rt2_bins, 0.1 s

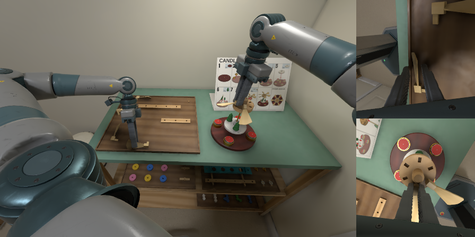R 645 177 214, -3 3 -100, -58 -81 -1, 11. L 301 469 32, -31 -34 -89, 59 66 -46, 27. Base. Head 40 43. Camera 117 57 567, 56 47 -68, 64 -77 0

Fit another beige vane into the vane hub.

0 128 128 128 128 128 128 255 128 128 128 128 128 128 255 128 128 128 128 128
